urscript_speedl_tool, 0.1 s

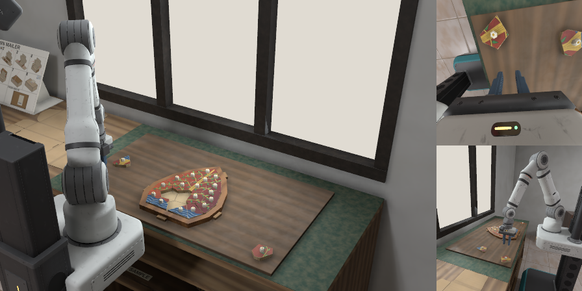R -423 1022 1638, 1 100 0, 56 0 83, 26. Base. Camera 1849, 0 49 87, 100 0 0

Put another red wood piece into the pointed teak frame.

speedl(in_tool([0.188, -0.082, 0.090, 0.03, 0.01, 0.36]), a=5)
rq_move(194)
set_base([0.000, 0.000, 0.00])
